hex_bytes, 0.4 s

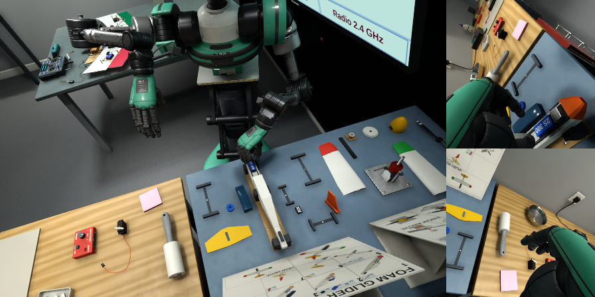R -269 527 528, 0 100 0, -5 0 -100, 96, tips 15 -12 123, 21 106 124, 4 106 125, -13 107 122, -28 104 102. L -4 745 501, 7 94 -34, 96 2 27, 15, tips 15 -25 124, 15 -68 125, 6 -43 73, -10 -40 64, -21 -39 58. Base. Camera 861, -11 79 60, 99 14 0

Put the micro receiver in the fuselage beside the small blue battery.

8008008008008008000008008008008008008008008008008008008008008008007E08007AC800800800D7580080080080080080080080080080180081E800800800800800800
